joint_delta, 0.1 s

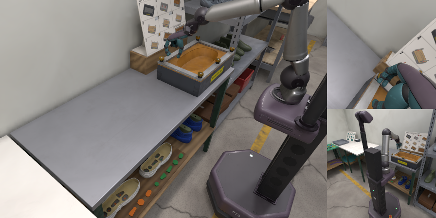R joints -25 23 -10 90 -1 31 8, 609 167 998, 0 0 -100, 99 16 0, 38, tips 15 20 125, 24 73 125, 6 73 125, -10 40 66, -21 39 59. Torso joints 600. Base. Camera 57 1066 1509, 42 -64 -64, -81 -59 7

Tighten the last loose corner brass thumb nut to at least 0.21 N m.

R618524611464586507291499t500500500i500500500m500501500r500500499l500500500 B500500500
